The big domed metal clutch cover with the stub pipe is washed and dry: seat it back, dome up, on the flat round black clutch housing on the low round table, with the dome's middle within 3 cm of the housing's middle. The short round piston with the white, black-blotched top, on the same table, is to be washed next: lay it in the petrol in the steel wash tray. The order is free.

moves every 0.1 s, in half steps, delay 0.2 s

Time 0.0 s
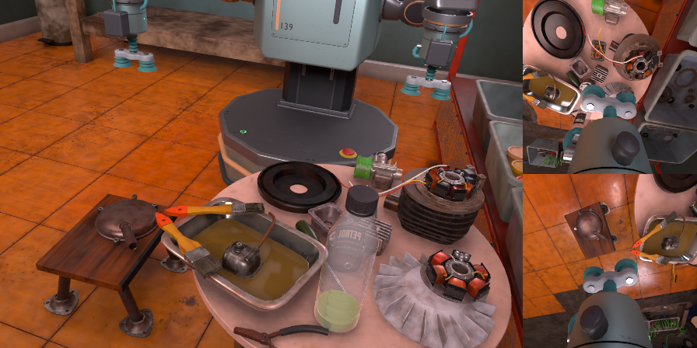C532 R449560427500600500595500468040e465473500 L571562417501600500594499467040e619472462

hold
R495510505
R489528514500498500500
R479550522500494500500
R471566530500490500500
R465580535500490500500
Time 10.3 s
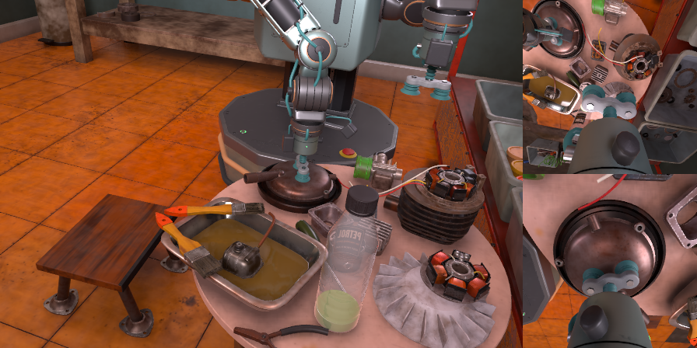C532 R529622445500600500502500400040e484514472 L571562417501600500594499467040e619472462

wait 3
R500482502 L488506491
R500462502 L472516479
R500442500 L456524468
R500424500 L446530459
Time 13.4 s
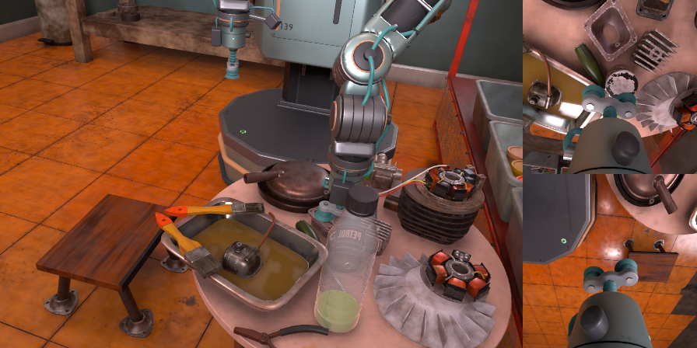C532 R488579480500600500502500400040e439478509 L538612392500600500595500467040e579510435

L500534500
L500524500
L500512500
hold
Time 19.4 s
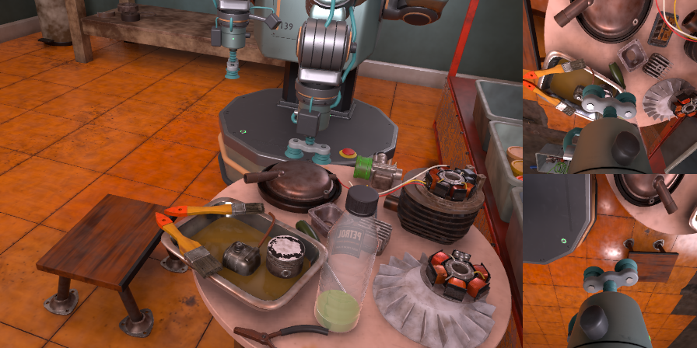C532 R488579480500600500502500400040e439477509 L524589406500600499594500467040e577494443

hold
hold
hold
hold
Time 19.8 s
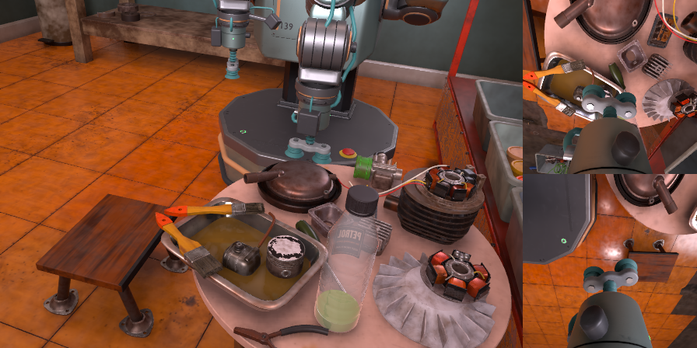C532 R488579480500600500502500400040e439477509 L524589406500600500594500467040e577494443

hold
hold
hold
hold
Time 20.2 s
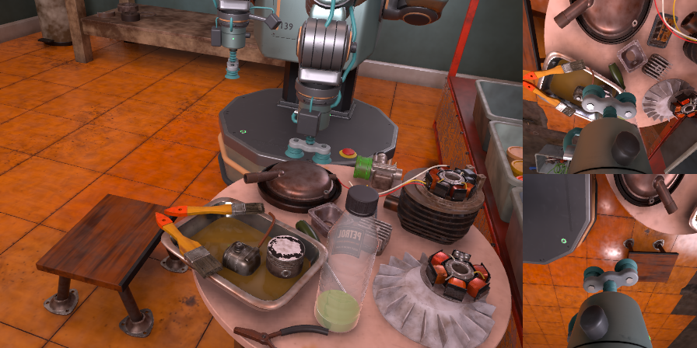C532 R488579480500600500502500400040e439477509 L524589406500600500594500467040e577494443

hold
hold
hold
hold
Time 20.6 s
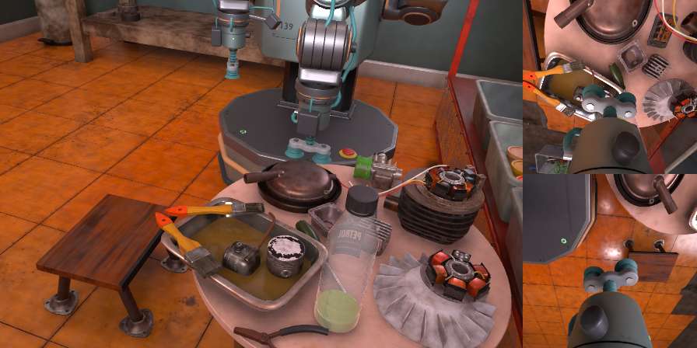C532 R488579480500600500502500400040e439477509 L524589406500600500594500467040e577494443

hold
hold
hold
hold
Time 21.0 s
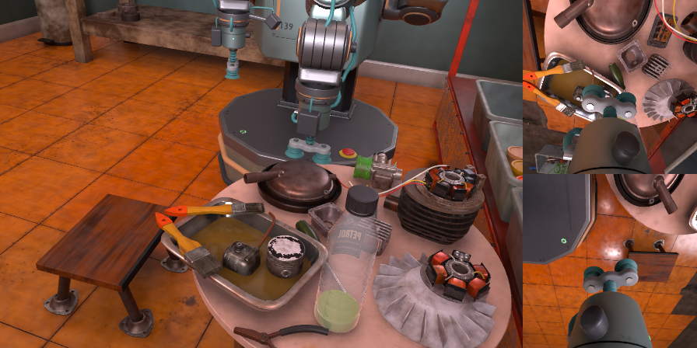C532 R488579480500600500502500400040e439477509 L524589406500600500594500467040e577494443

done
